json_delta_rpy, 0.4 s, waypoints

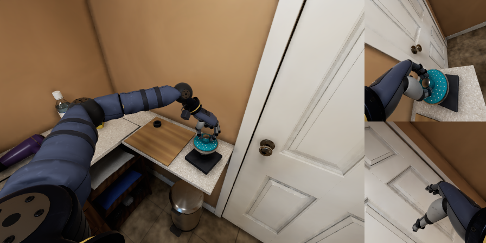R 519 -397 473, 98 22 2, 21 -96 18, 96, tips 15 -12 123, 21 106 124, 4 106 125, -13 107 122, -28 104 102. L 574 219 148, 0 0 -100, -47 88 0, 30, tips 15 -25 124, 23 -69 125, 6 -70 125, -10 -42 59, -22 -39 54. Base. Head 33 38. Camera 122 47 597, 66 43 -61, 55 -84 0

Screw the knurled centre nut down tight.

{"right": {"position": {"x": 0.2, "y": -0.1, "z": -0.1}}, "left": {"position": {"x": -0.6, "y": -0.6, "z": 1.0}, "rotation": {"roll": 0.2, "pitch": -0.2, "yaw": 37.2}, "grip": 0.33, "thumb": {"thumb_x": -0.1, "thumb_y": 0.3, "thumb_z": 0.0}, "index": {"index_x": 1.0, "index_y": -0.6, "index_z": 0.0}, "middle": {"middle_x": 0.0, "middle_y": -0.3, "middle_z": 0.0}, "ring": {"ring_x": 0.0, "ring_y": 1.2, "ring_z": 5.0}, "little": {"little_x": 0.2, "little_y": 0.3, "little_z": 4.4}}, "base": {"forward": -0.1, "left": 0.0, "turn_left": 0.0}}
